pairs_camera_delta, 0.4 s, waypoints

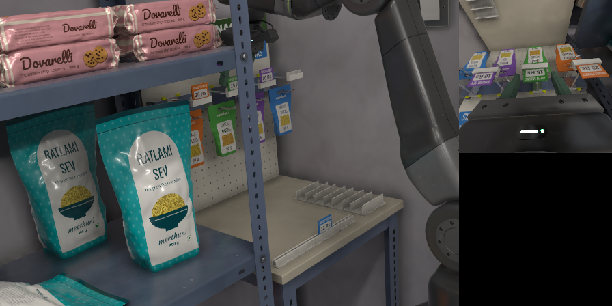R 12 -183 1321, -19 83 53, -71 26 -65, 64. Base. Camera 547, -10 -96 -27

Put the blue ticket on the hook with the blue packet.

position x=+27 y=-4 z=-29 rotation rx=-0.3 ry=+0.1 rz=-0.3 | base forward=+0 left=+0 turn_left=+0.0
